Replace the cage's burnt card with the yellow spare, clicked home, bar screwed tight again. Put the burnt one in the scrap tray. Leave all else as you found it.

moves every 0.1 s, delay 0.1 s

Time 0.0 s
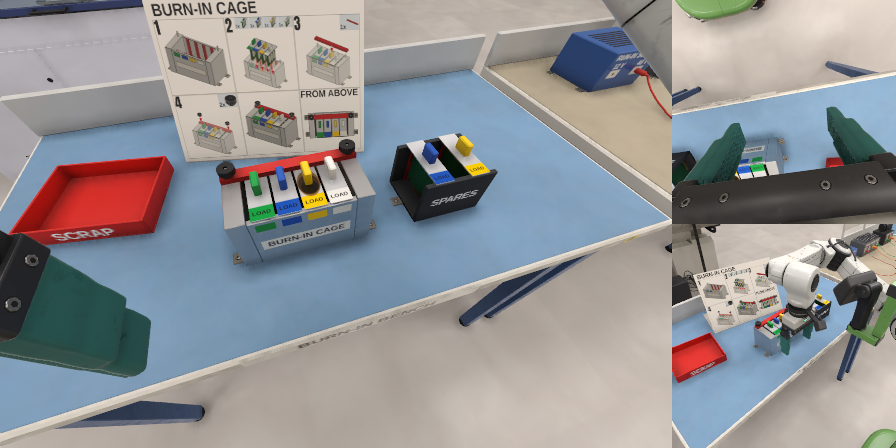C554 R465540257500600500405500470094e532494304

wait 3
Re500498501
Re500497502
Re500496502
Re500495502
R500501500e499494502
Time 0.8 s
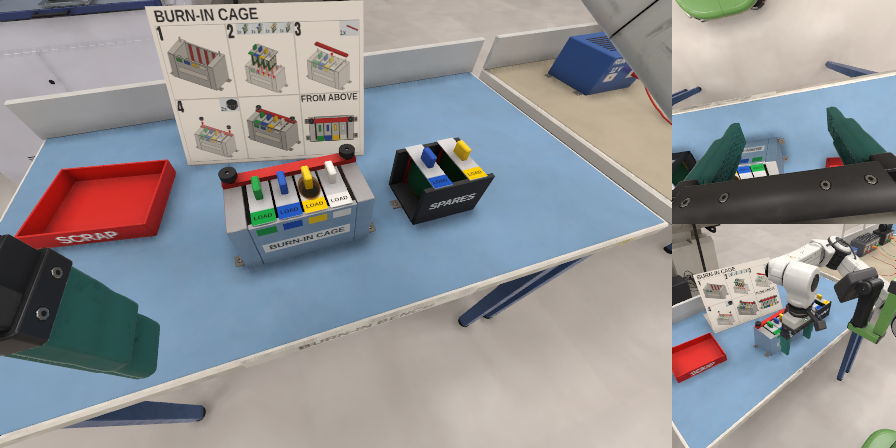C554 R460542254500600500404500471094e527496301

Re499494503
Re499493503
Re499492503
Re499492503
Re499491503
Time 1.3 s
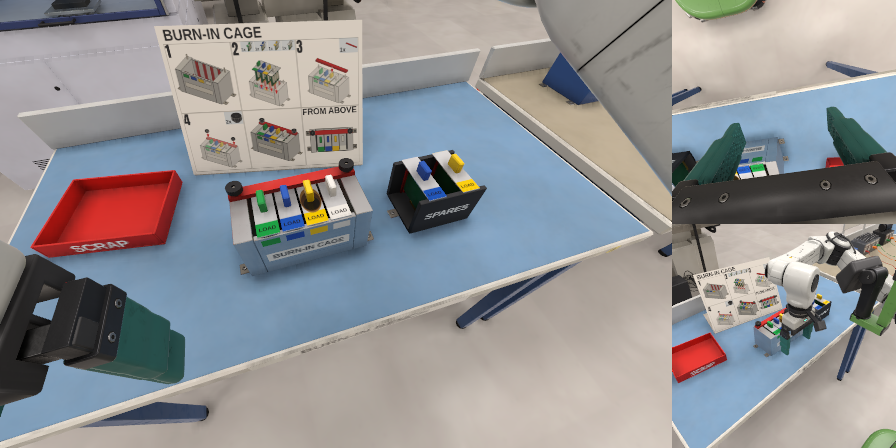C554 R462548253500600500405500470094e527496304

Re499490503
Re499490503
Re499490503
Re499490503
Re498490502
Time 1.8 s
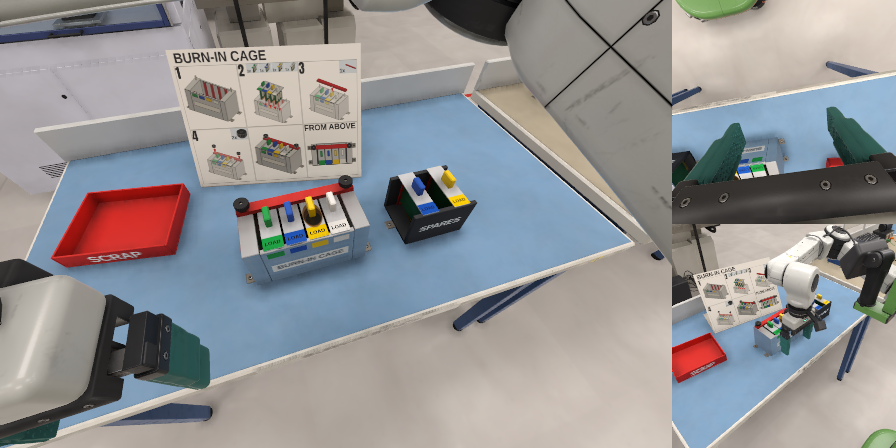C554 R461560253500600500404500471094e526504304

Re498490502
Re498490502
Re498490502
Re498490502
Re498490502
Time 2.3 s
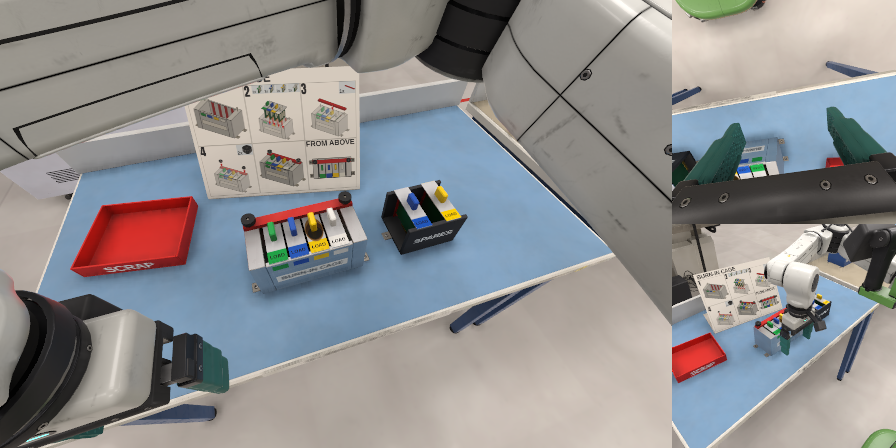C554 R459572253500600500404500471094e523510305

Re498489501
Re498490501
Re498491501
Re498490501
Re499491501
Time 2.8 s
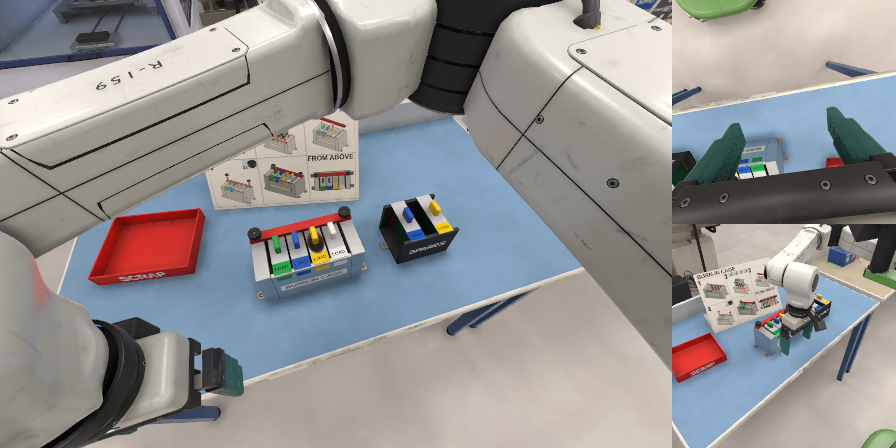C554 R461583252500600500405500470094e523516305

Re500492501
Re499494500
R500498500e500495501
Re499495500
Re499495500
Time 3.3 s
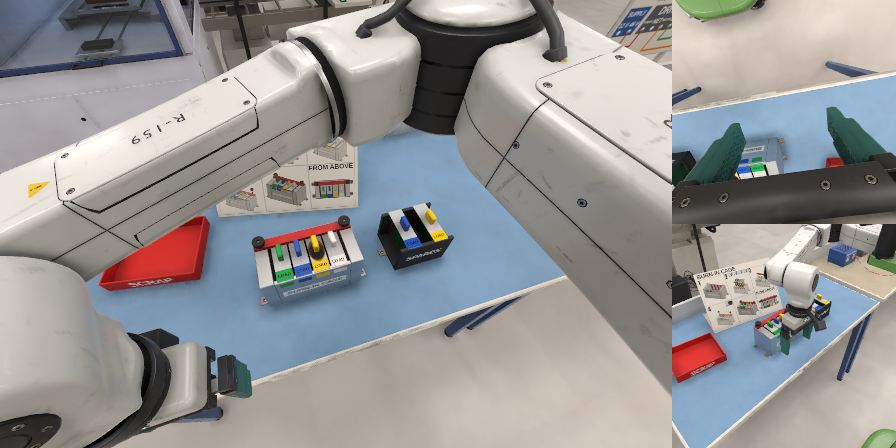C554 R456592251500600500404500471094e518522303

hold
hold
Re500497500
hold
hold
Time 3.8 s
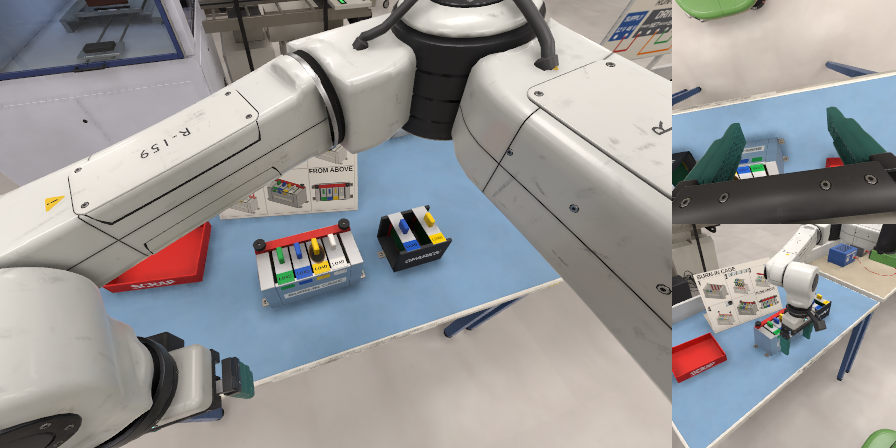C554 R461592252500600500405500470094e522520306

Re501500501
hold
hold
hold
B502506500
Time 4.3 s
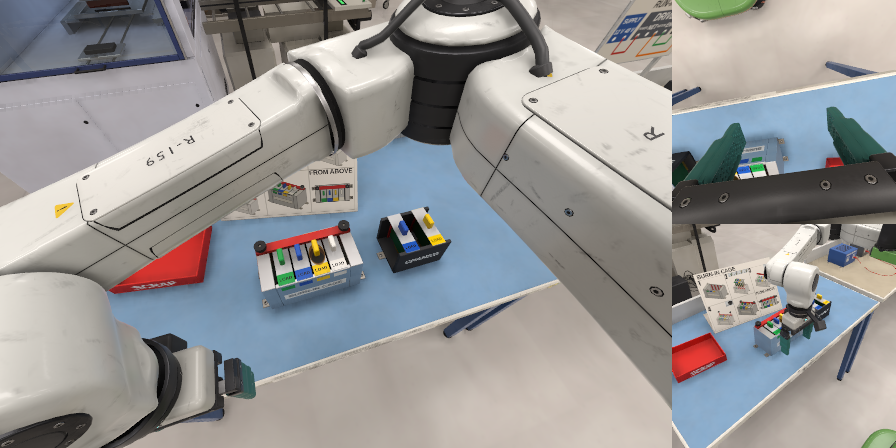C554 R461594252500600500405500470094e522522306

B507516500
B512527500
R500500500 B516538500
B519546500
B521552500
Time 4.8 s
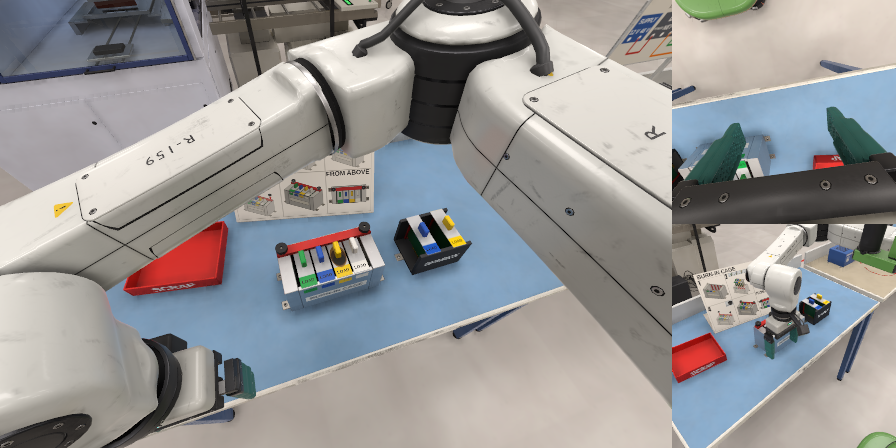C554 R456593251500600500404500470094e518521304

B523555500
B524556500
B523554500
B520549500
B517541500
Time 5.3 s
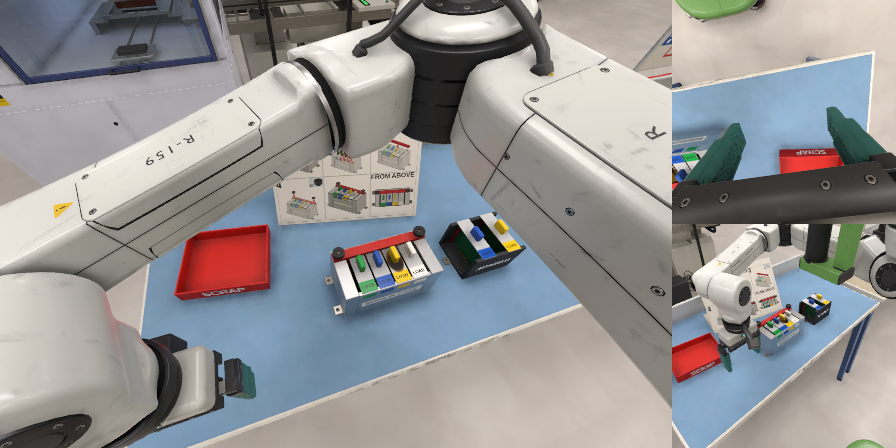C554 R453596253500600500404500471094e516524306

B513531500
B509520500
hold
hold
hold
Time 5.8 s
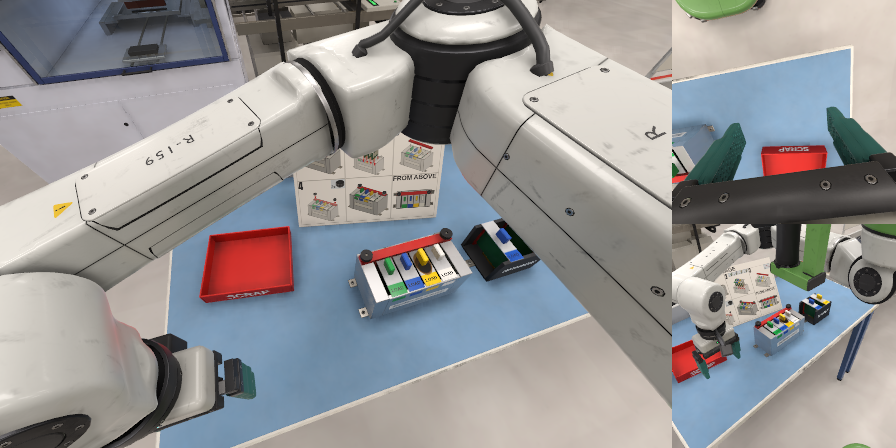C553 R461594253500600500404500470094e523522306

hold
hold
hold
hold
R501500501500502500460
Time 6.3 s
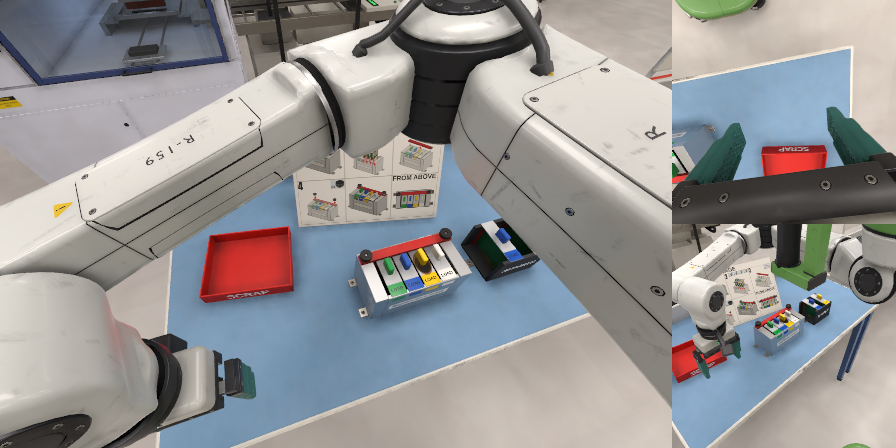C553 R461594253500600500405500470094e523522306

R508501509500510500460
R515503518500521500460
R519503522500534500500
R519503522500545500460
R520503523500550500463
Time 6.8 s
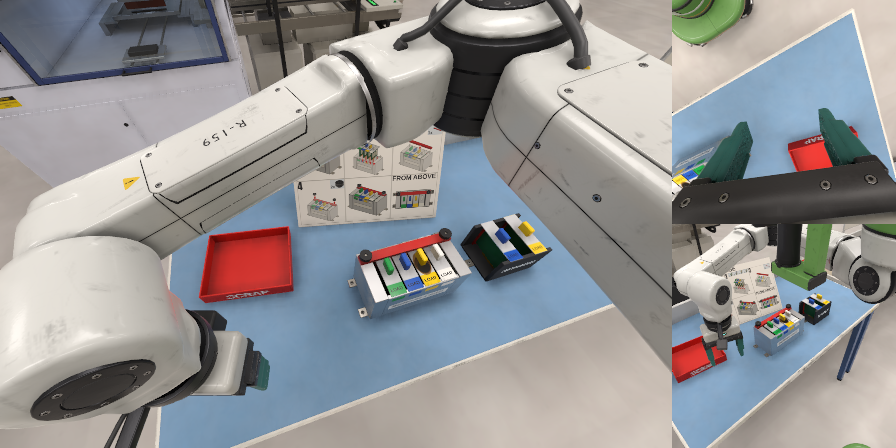C553 R468596262500600500402500518068e534522309

R520504524500551500500
R520504524500551500500
R520503523500551500500
R520503523500551499500
R520504523500551499500
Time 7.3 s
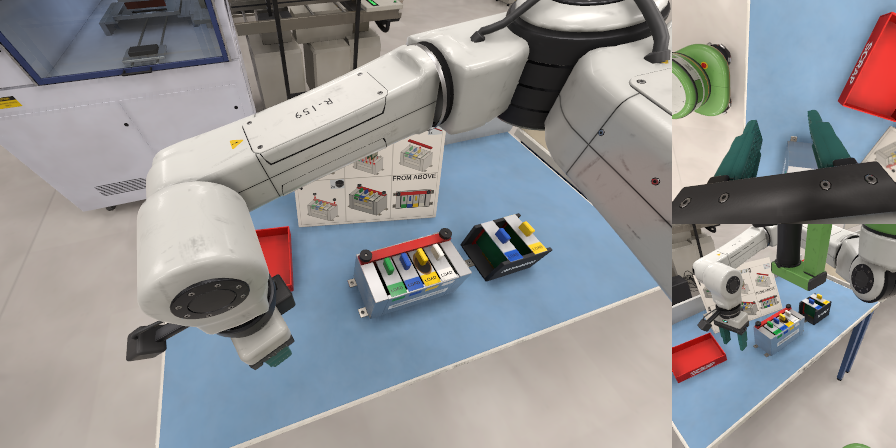C553 R479598274500600500457500590051e551523312

R520504523500551500500e530504500
R520503523501551500500e531506500
R520503523501552500500e528504498
R520504523500552500500
R520504523500551500500
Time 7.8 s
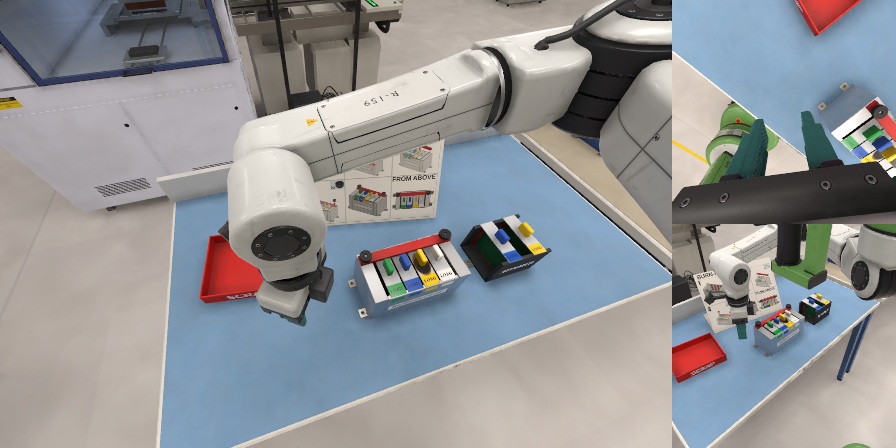C553 R491603285500600500549500587040e568528310

R520503523500551500500
R520503523500551500500
R520503524500551500500
R520503524500551500500
R520504523500551499500
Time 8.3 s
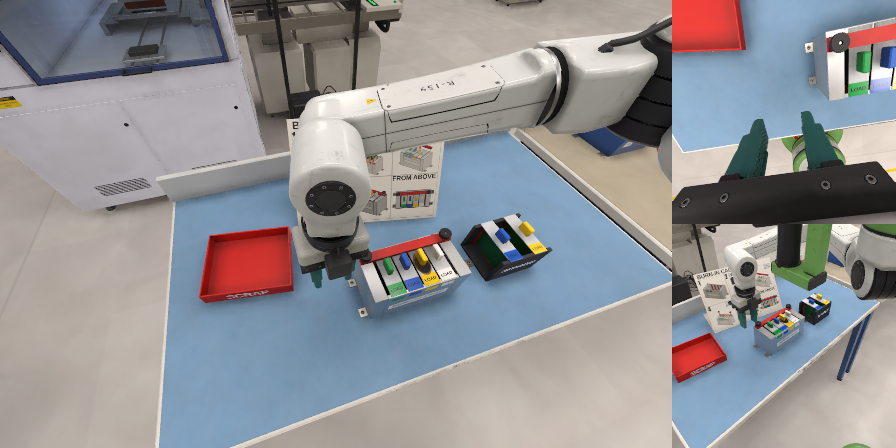C553 R500602300500600500599500511040e581526308

R519504523500552499500
R519503523500552500500
R520503523500551500500e522507492
R520503523500550500500e519509492
R519504522500548500500
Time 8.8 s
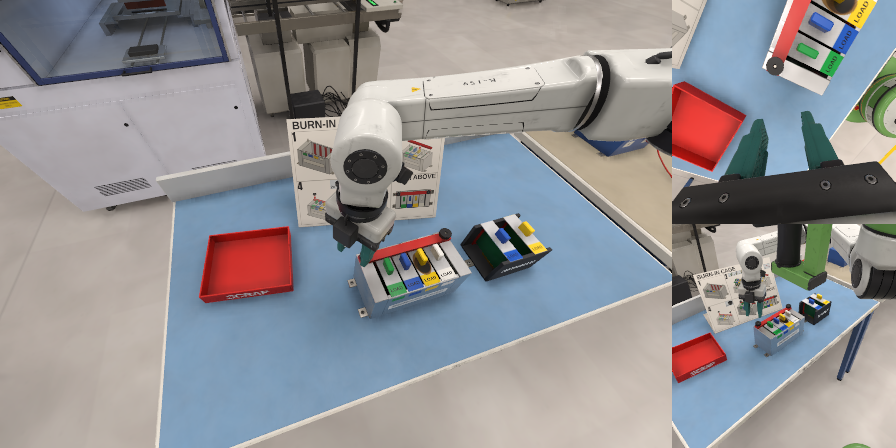C553 R511604312500600499567500425040e591530304

R518503521501544500500
R517503520501533499500
R515502517500521499500
R509502510500510500500
hold
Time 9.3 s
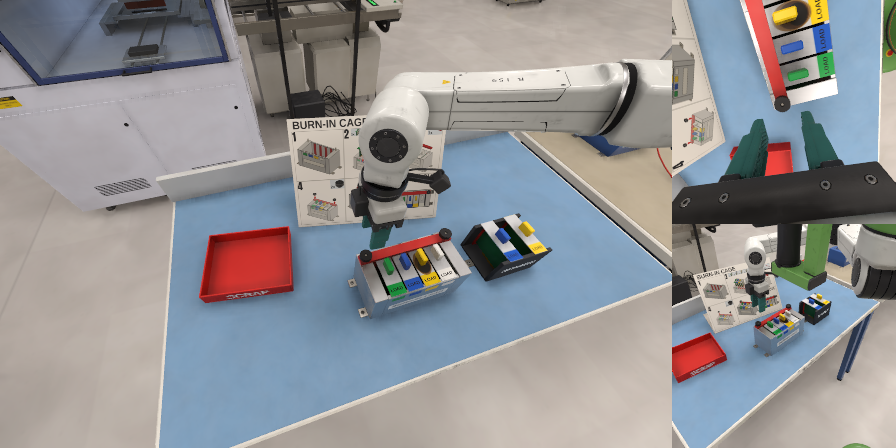C553 R518605321500600500520500402040e597531302

hold
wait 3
R499499500
hold
hold
hold
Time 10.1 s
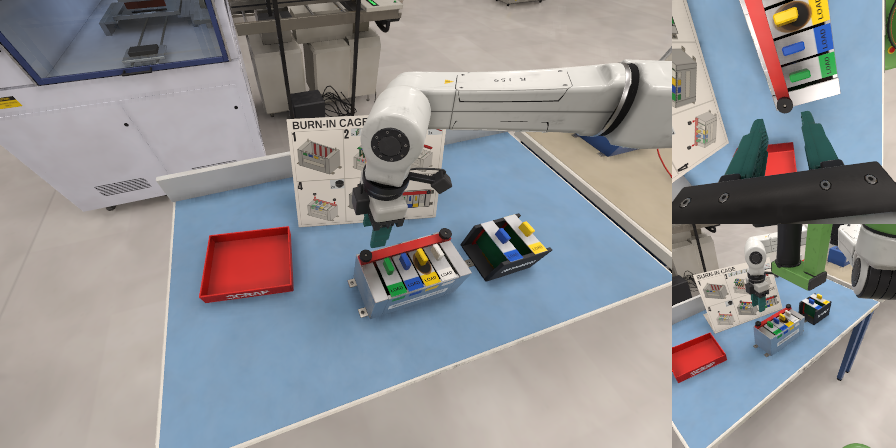C553 R518605321500600500520500402040e597531302

R498512499500507500500
R496526498500515500500
R495536498500517500500
R496537499500516500500
R498531500500511500500
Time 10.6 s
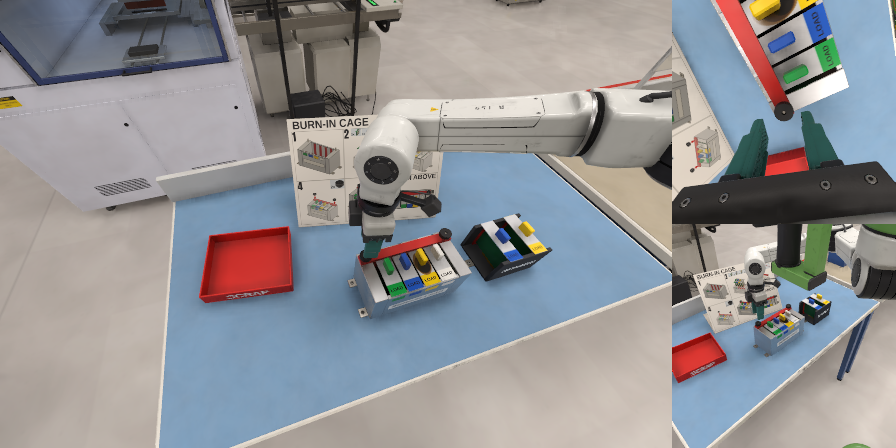C553 R517617321500600500500500400040e595537302

R499523500500506500500
R499517500
R500513499
R500508499
R500502500
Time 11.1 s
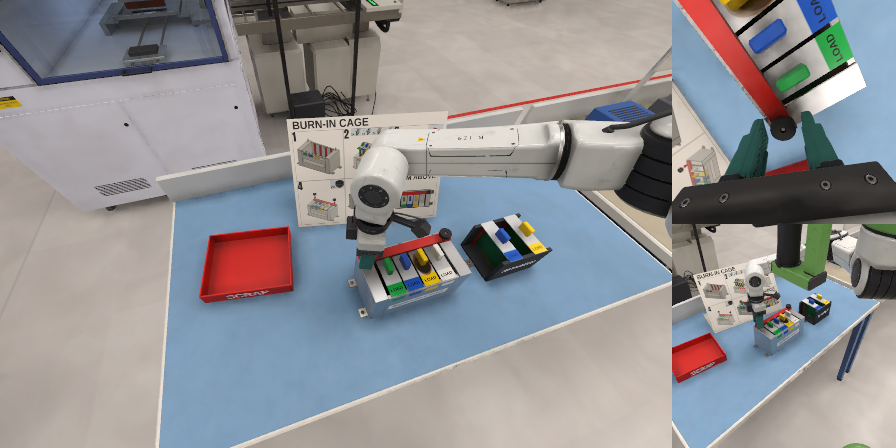C553 R516628321500600500492500400040e593545302

hold
hold
R500499499500500500475
hold
R500500500
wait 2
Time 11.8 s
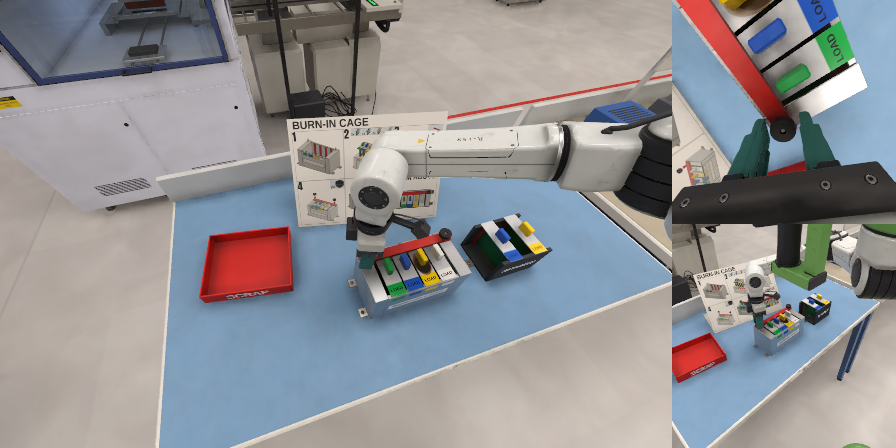C553 R516628321500600500492500400027e593545302

hold
hold
hold
R500499499500496500500
R500499499500475500500
R500499500500453500500
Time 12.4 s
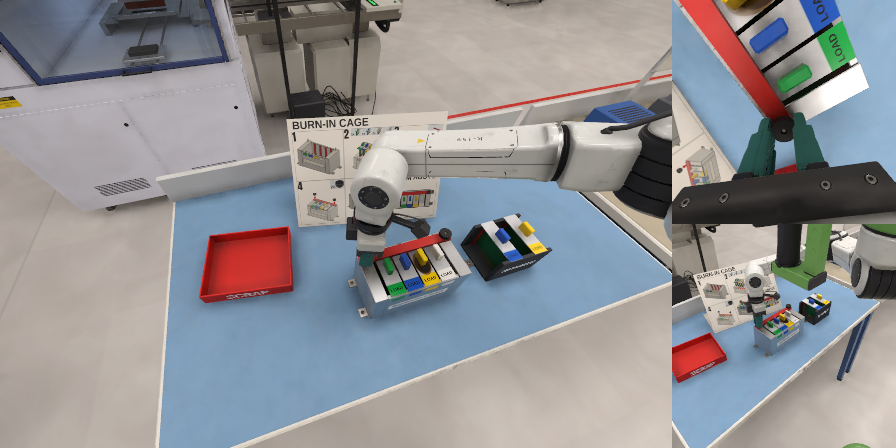C553 R516628321500600500498500400024e592544302

R500499500500442500500
R500499500500440500500
R500499500500439500500
R500499500500439500500
R500499500500440500500
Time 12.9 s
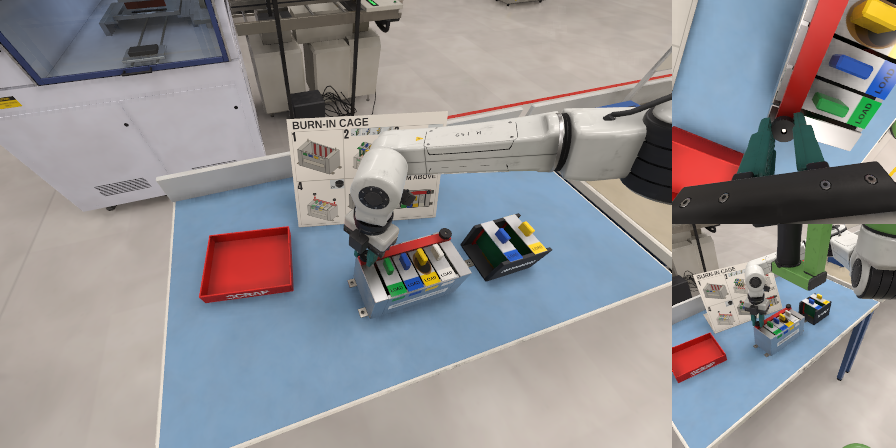C553 R516628321500600500587500451024e591539304

R500499500500440500500
R500499500500439500500
R500499500500439500500
R500499500500440500500
R500499500500440500500
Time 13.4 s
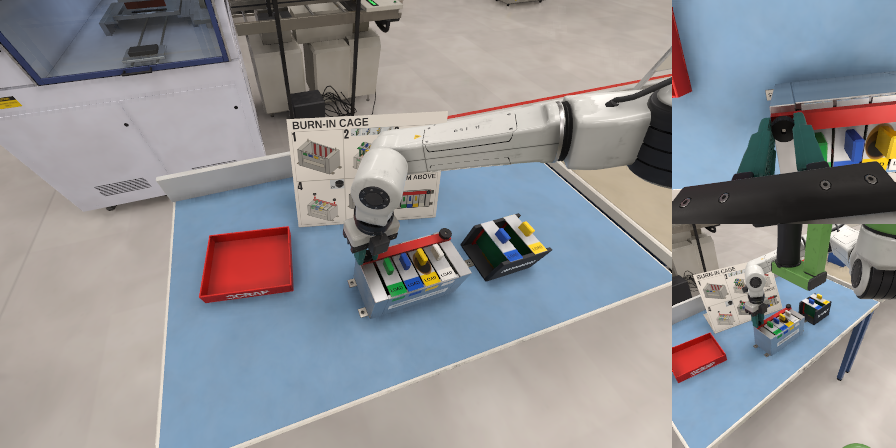C553 R516628321500600500583500556024e589534305

R500499500500439500500
R500499500500439500500
R500499500500439500500e498497501
R499499500500440500500
R499499500500440500500
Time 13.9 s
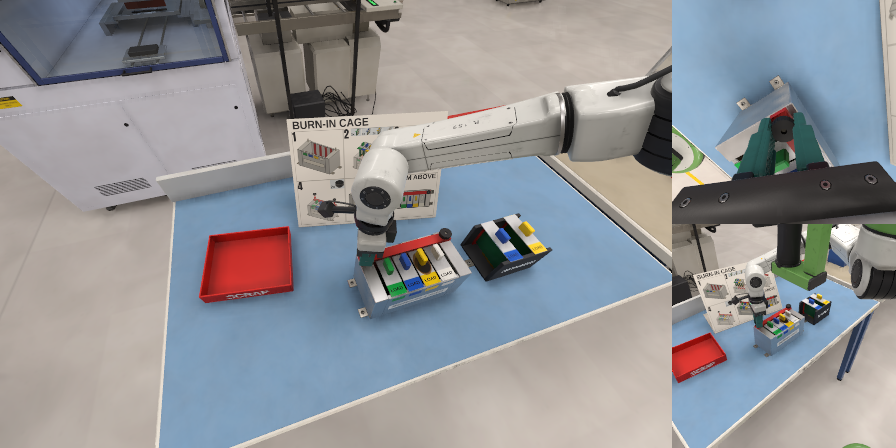C553 R516628321500600500486500599024e589532305

R499499500500439500500
R500499500500439500500
R500499500500440500500
R500499499500440500500
R500499499500439500500
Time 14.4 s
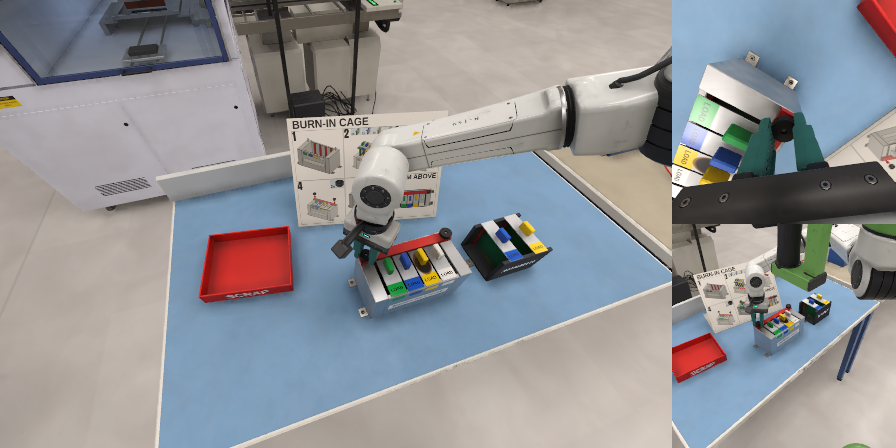C553 R516627321500600500405500531024e588529306

R500499499500439500500
R500499499500443500500
R500499499500464500500
hold
R500499499500498500500
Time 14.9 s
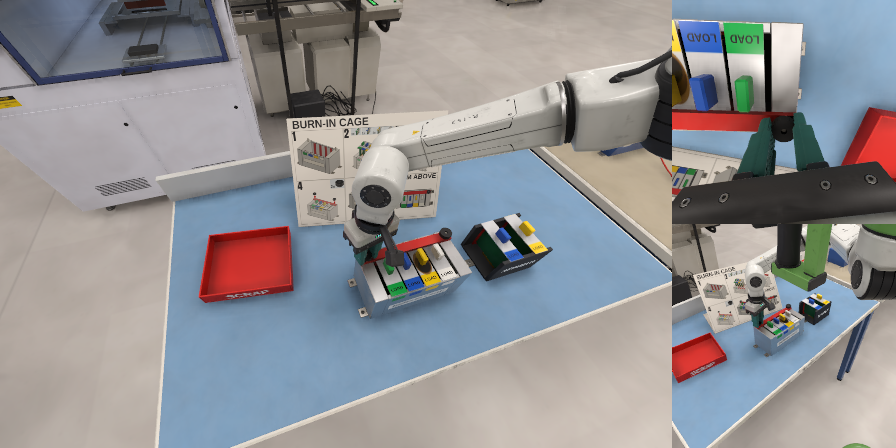C553 R516627321500600500415500447024e587528306

hold
hold
R500499499500500500511
hold
hold
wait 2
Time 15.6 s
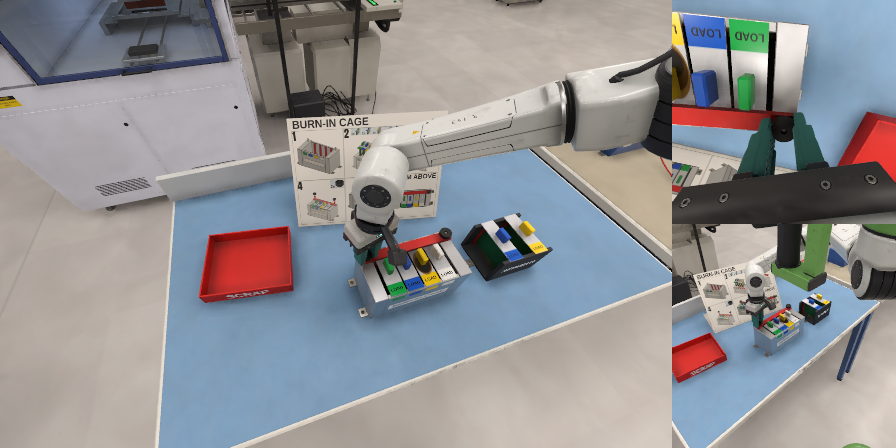C553 R516627321500600500416500446025e587528306

hold
R501500501500505500500
R500500500500525500500
R500500500500547500500
R500500500500558500500e502505499
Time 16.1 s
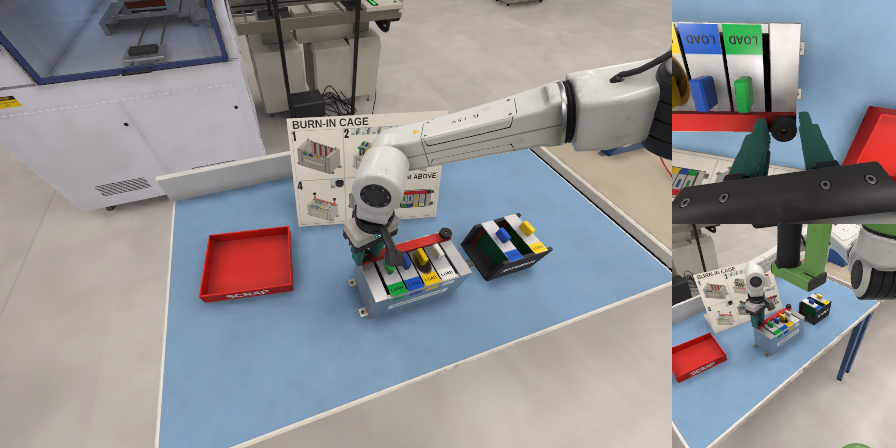C553 R516627321499600500405499468035e587528306

R501500500500561500500
R500499500500561500500
R499499500500560500500
R500500500500560500500
R500500499500561500500
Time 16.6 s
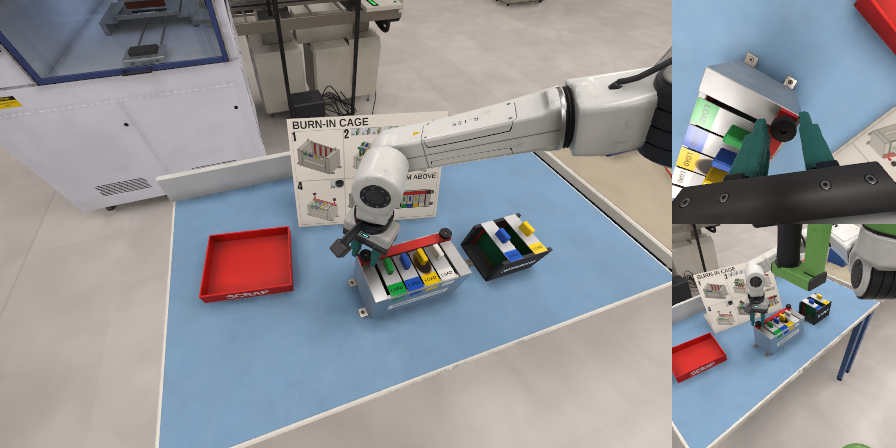C553 R516628321500600500429500571035e588531306

R500500499500561500500
R500500500500560500500e504507498
R500499500500560500500
R500499500500561500500
R500500500500561500500
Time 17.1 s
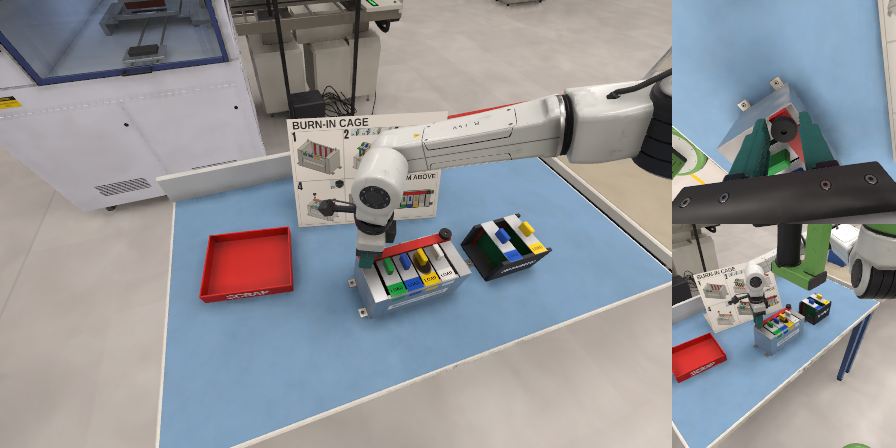C553 R518630319500600500521500598035e591536304

R500500500500560500500
R500499500500560500500
R500499500500560500500
R500500499500561500500
R500500499500561500500
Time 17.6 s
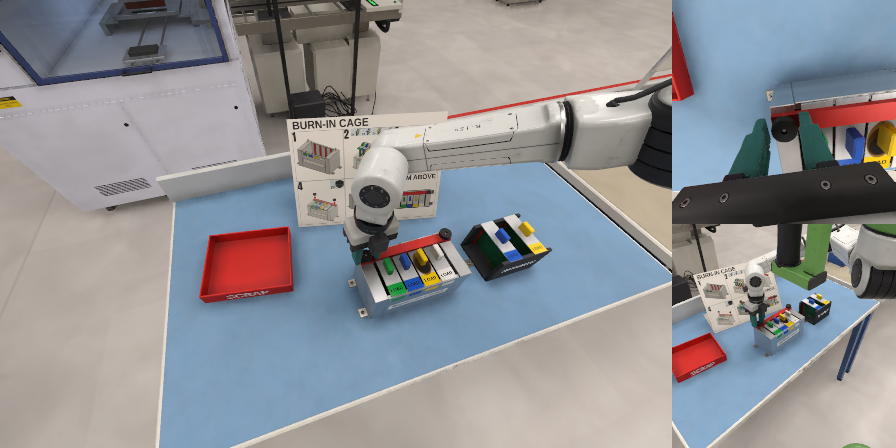C553 R518630319500600500599500513035e592539303

R500500500500560499500
R500499500500560499500e504511497
R500500500500560500500
R500500499500561500500
R500500500500561500500
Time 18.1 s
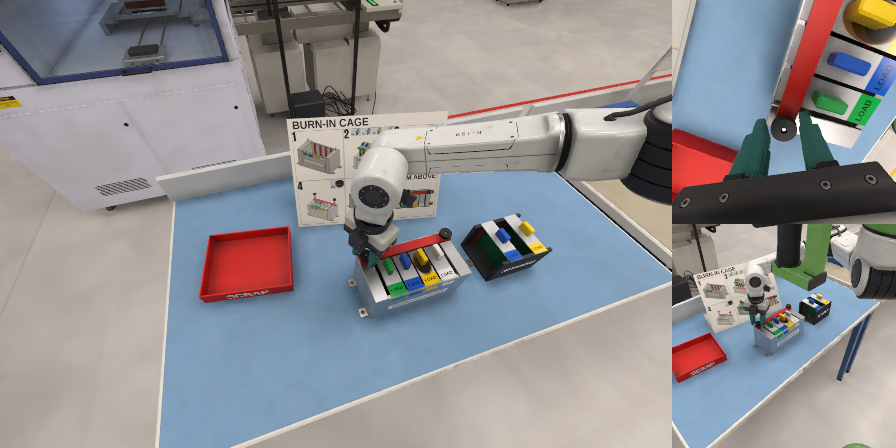C553 R516628321500600500564500423035e592541303

R500500500500556500500
R500499500500535500500
R500500499500513500500
hold
hold
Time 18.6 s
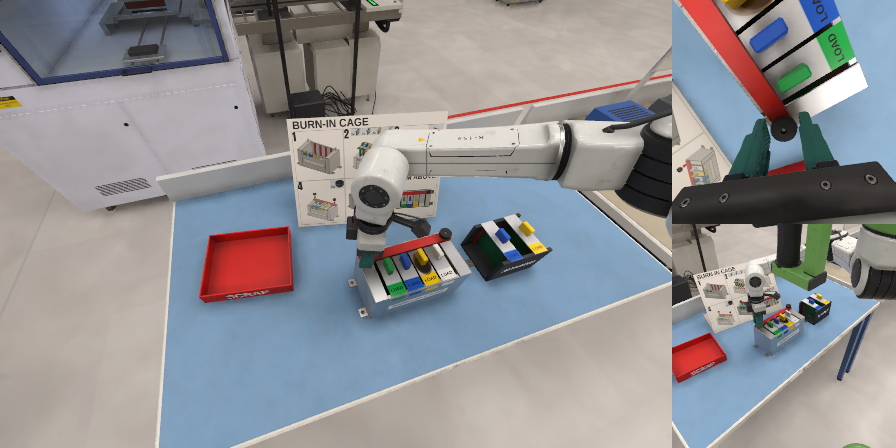C553 R516628321500600500492500400035e593544302

R500499500500500500485
hold
hold
hold
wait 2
R500500500500496500500
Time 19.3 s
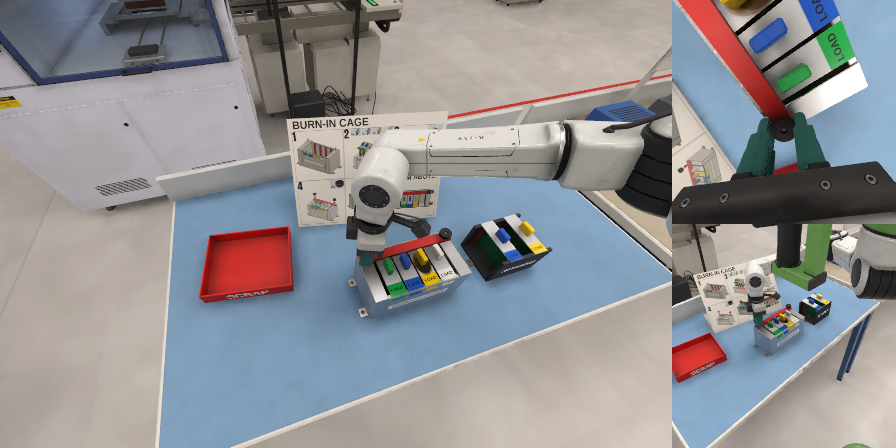C553 R516628321500600500492500400025e593544302

R500500500500475500493
R500500500500453500500
R500500500500442500504
R500500500500440500500
R500500500500439500500
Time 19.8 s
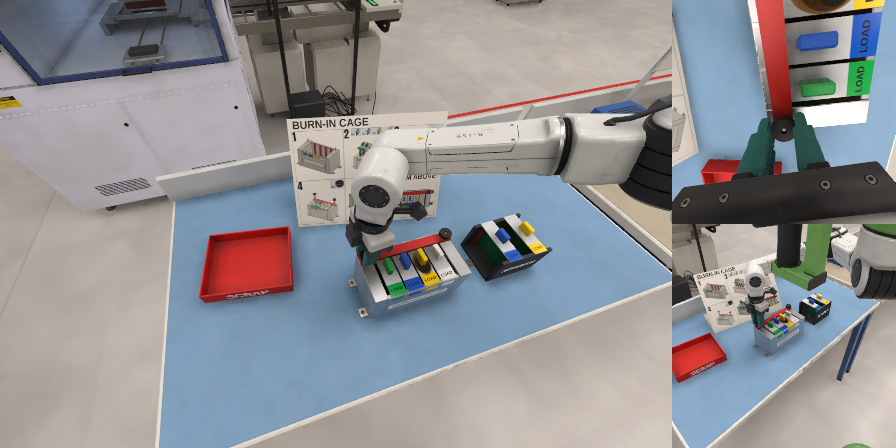C553 R516628321500600500557500418025e592540303

R500500500500439500500
R500500500500440500500
R500500500500440500500
R500500500500439500500
R500500500500439500500
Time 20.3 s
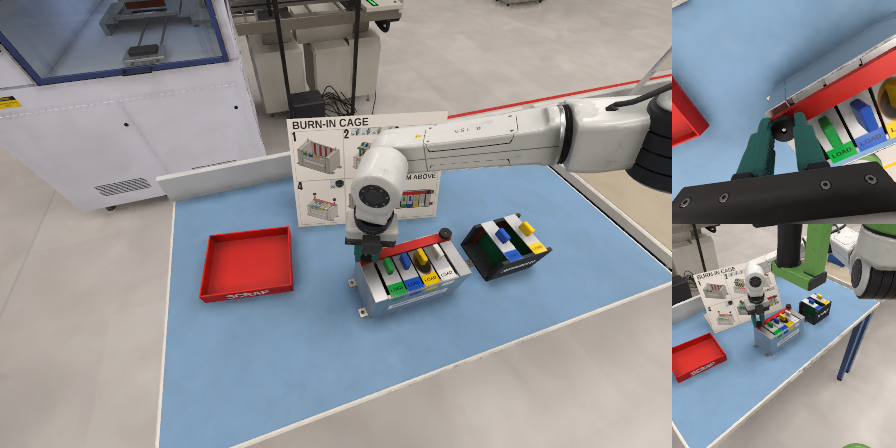C553 R516628321500600500599500515025e590536305

R500500500500439500500
R500500500500440500500
R500500500500440500500
R500500500500439500500
R499500500500439500500
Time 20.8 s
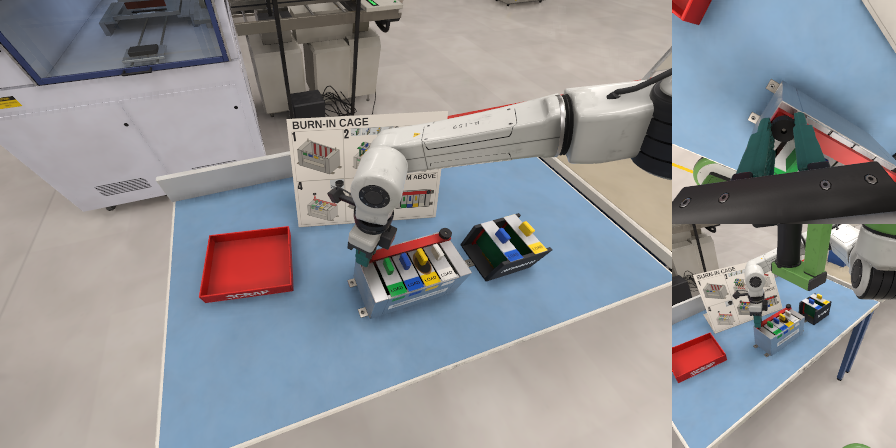C553 R516627321500600500530500595025e589532305

R499500500500440500500
R499500500500440500500
R499500500500439500500
R500500500500439500500
R500500500500439500500
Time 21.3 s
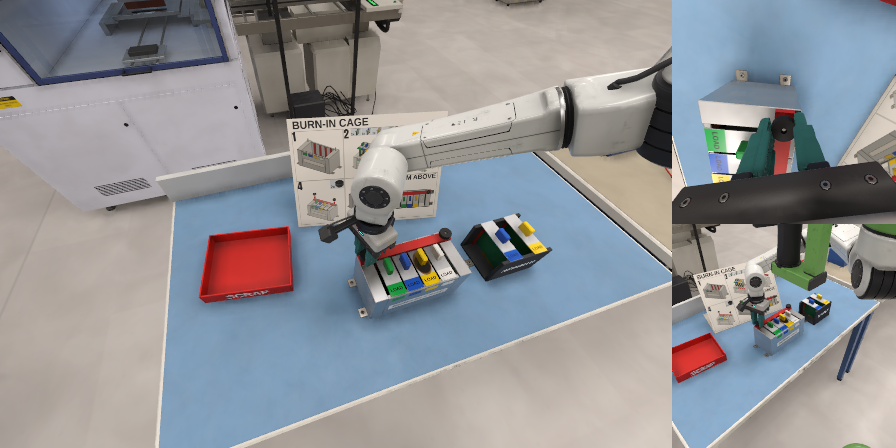C553 R516627321500600500427500569025e587530306

R500500500500440500500
R499500499499440500500e500501500
R500500499499439500500
R500500499500443500500
R500500500500464500500
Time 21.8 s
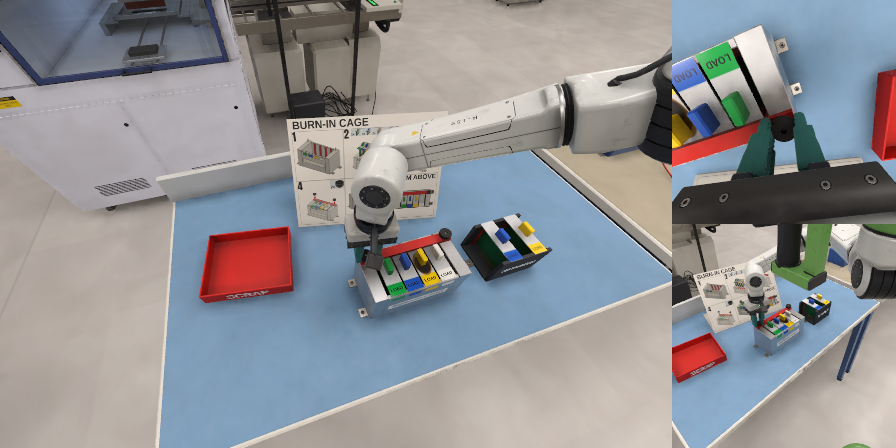C553 R516628321500600500406500465025e587529306

hold
R500500500500498500500
hold
R500500500500500500510
hold
hold
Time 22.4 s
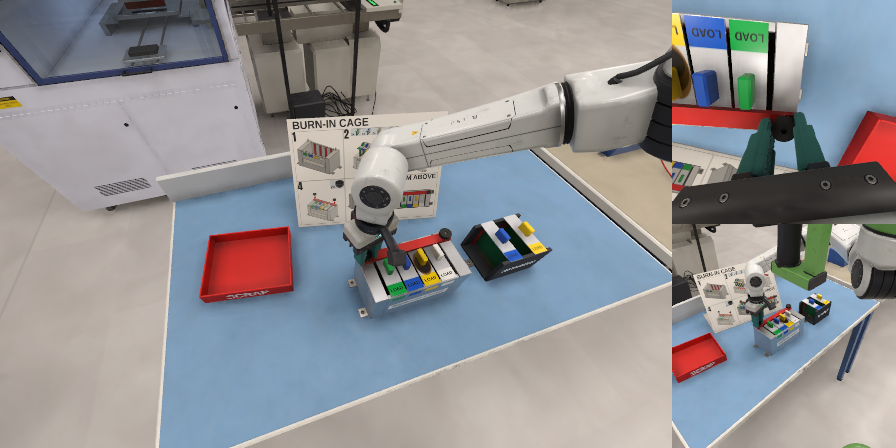C553 R516628321500600500416500446025e587529306

hold
R500499499500504500500
R500499499500525500500
R500499500500547500500
R500500500500558500500
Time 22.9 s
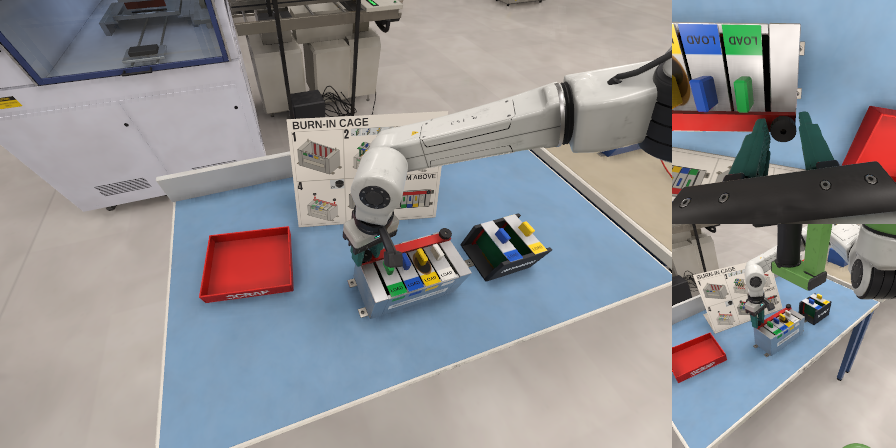C553 R516627321500600500405500469035e587529306

R500500500500560500500
R500500500500561500500
R500499500500561500500
R500499500500560500500
R500500500500560500500e505506498
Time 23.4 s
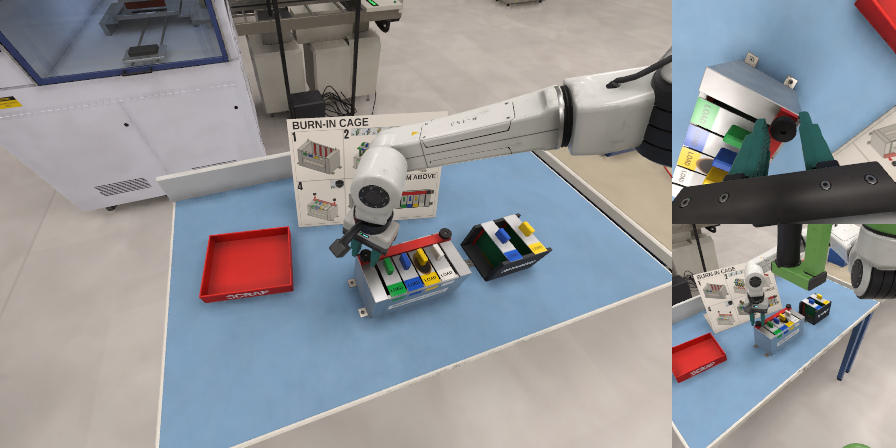C553 R516627321500600500422500563035e587530306

R500500499501560500500
R500500499501561500500
R500499500500561500500
R500500500500560500500
R500500500500560500500
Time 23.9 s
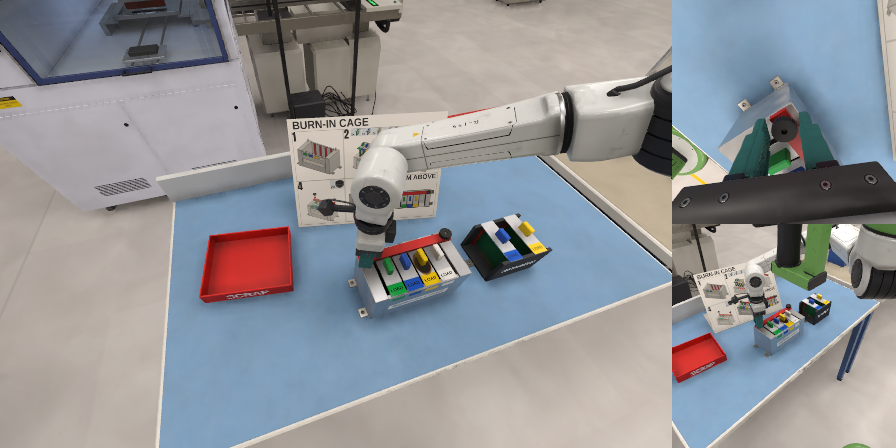C553 R516627321500600500533500594035e589533305

R500500499500560500500
R500500500500561500500
R500499500501561500500e503507498
R500499500501560500500
R500500499500560500500
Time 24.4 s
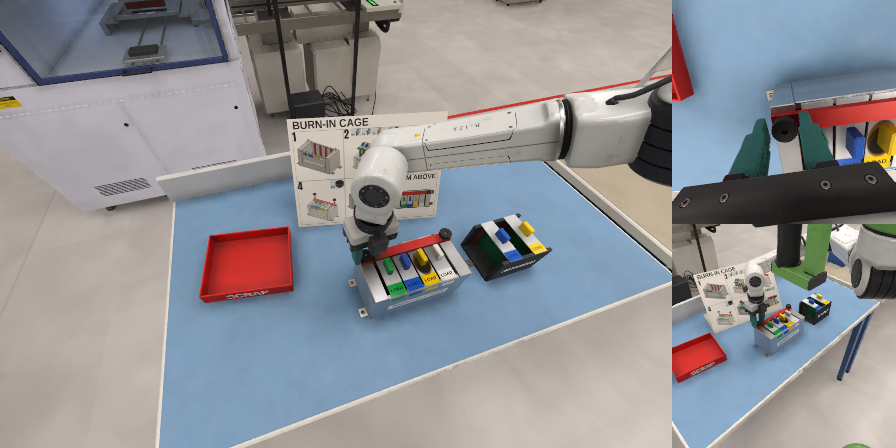C553 R516627321500600500599500512035e590536304

R500500500500560500500
R500500500500561500500
R500500500500561500500
R500500500500560500500
R500499500500560500500
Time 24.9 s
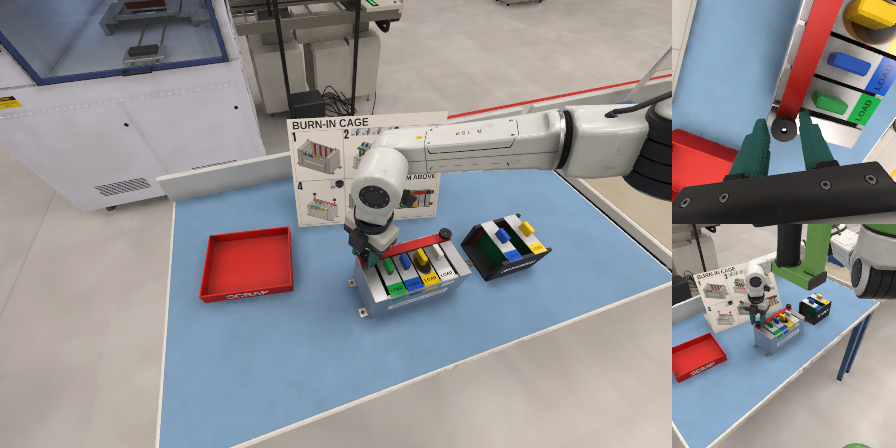C553 R518630319500600500555500416035e593543302

R500499499500556500500
R500500499500536500500
R500500500500514500500
hold
hold
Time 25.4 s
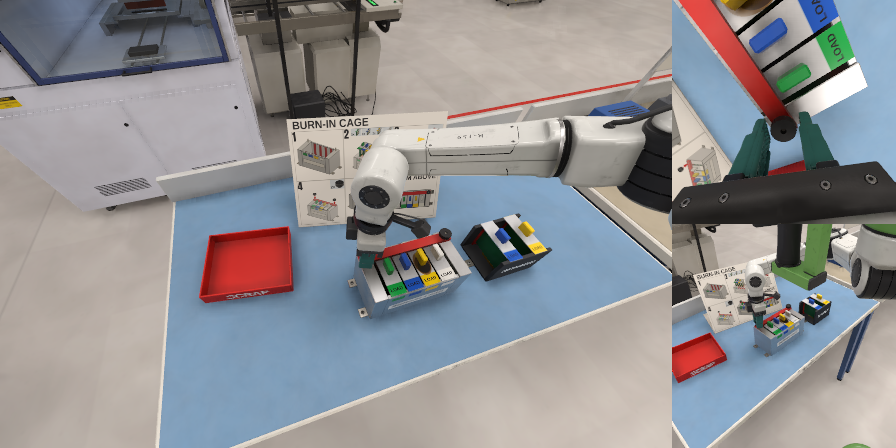C553 R516628321500600500491500400035e592543302

R500500500500499500485
hold
hold
hold
R500499500
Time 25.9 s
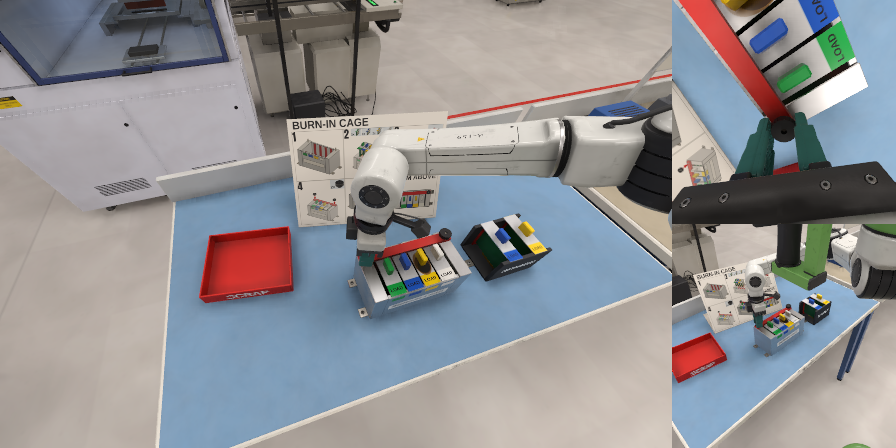C553 R516628321500600500492500400026e592543302

hold
R500499500500496500492
R500499500500475500500
R500499500500453500500
R500499500500442500500
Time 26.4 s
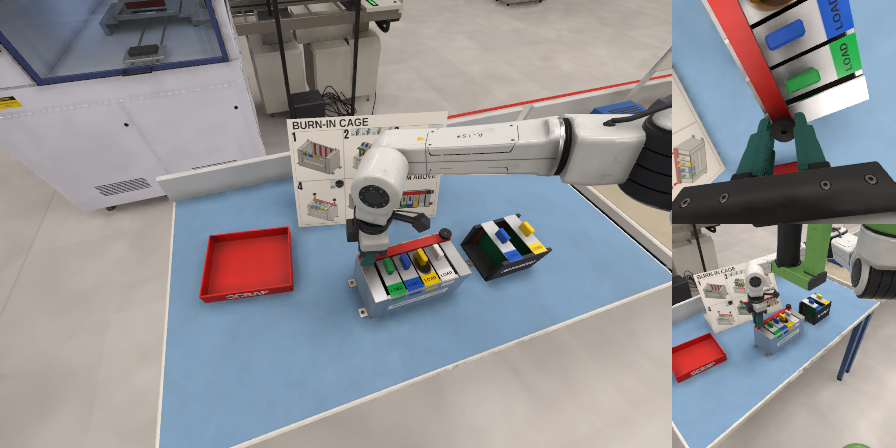C553 R516628321500600500517500401026e592542303

R500499500500440500500
R500499500500440500500
R500499500500440500500
R500499500500439500500
R500499500500439500500
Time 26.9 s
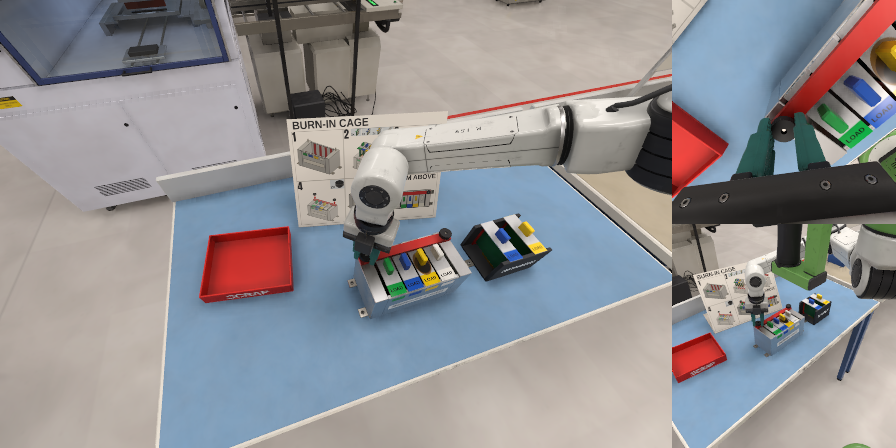C553 R516628321500600500598500482026e590536304

R500499500500439500500
R500499500500440500500e498497501
R500499500500440500500
R500499500500439500500
R500499500500439500500
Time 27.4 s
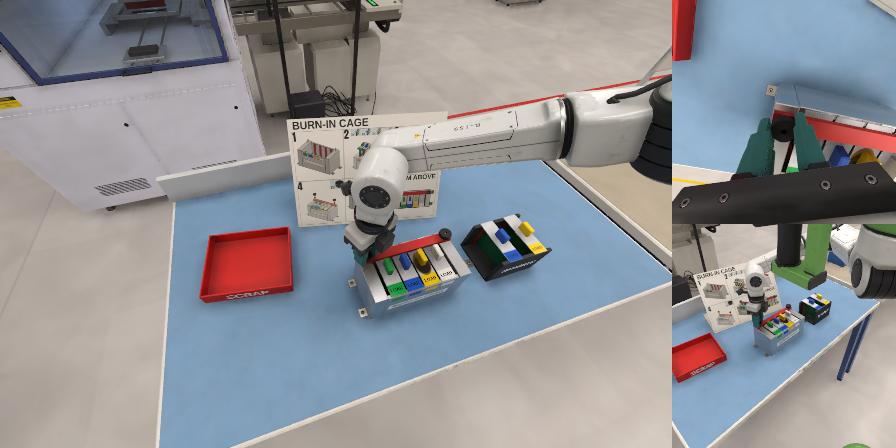C553 R518630319500600500559500581026e591536304

R500499500500440500500
R500499500500440500500
R500499500500439500500
R500499500500439500500
R500499500500439500500
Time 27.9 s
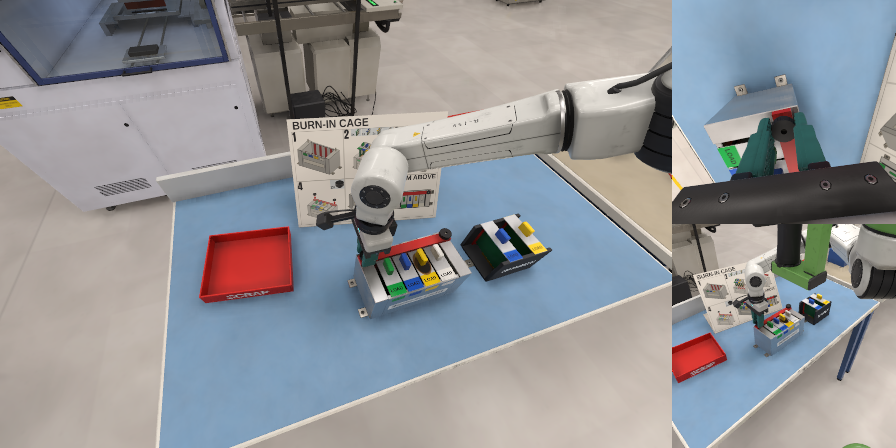C553 R518630319500600500463500593026e590534304

R500499500500440500500
R500499500500440500500
R500499500500439500500
R500499500500439500500
R500499500500440500500
